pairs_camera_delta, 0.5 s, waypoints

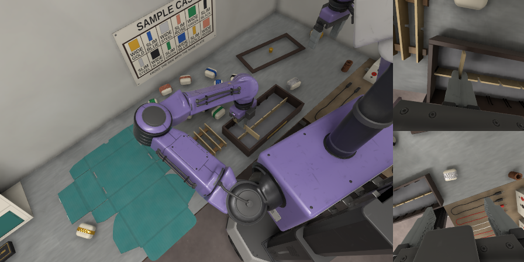R 474 -344 821, 10 50 86, 87 -46 17, 94. L 185 -31 888, 14 54 83, 76 -59 26, 3. Base. Camera 846, -10 -50 -86

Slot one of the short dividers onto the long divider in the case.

R: position x=+0 y=+0 z=+0 | L: position x=+4 y=+15 z=+25 rotation rx=+2.6 ry=-2.2 rz=+1.1 grip=-3 | base forward=+0 left=+0 turn_left=+0.0
